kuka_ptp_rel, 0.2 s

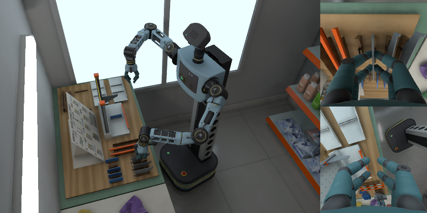R joints 52 92 -46 132 98 -86 -110, 357 -312 250, 6 11 -99, -87 50 0, 14, tips 18 -15 131, 19 15 131, -19 16 131, -19 -16 131. L joints 54 31 -60 80 55 -84 -66, 566 173 87, 15 -5 -99, 27 96 0, 0, tips 19 6 131, 19 -7 131, -19 -7 131, -19 6 131. Torso joints 770. Base. Camera 1015 1076 1611, -37 -57 -73, -85 52 2

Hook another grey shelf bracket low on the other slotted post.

R: PTP_REL {A1 0.00, A2 -0.09, A3 0.01, A4 -0.04, A5 -0.03, A6 -0.06, A7 0.03}
R: GRIP(14.4)
L: PTP_REL {A1 1.16, A2 0.28, A3 0.77, A4 1.06, A5 0.76, A6 -2.00, A7 0.24}
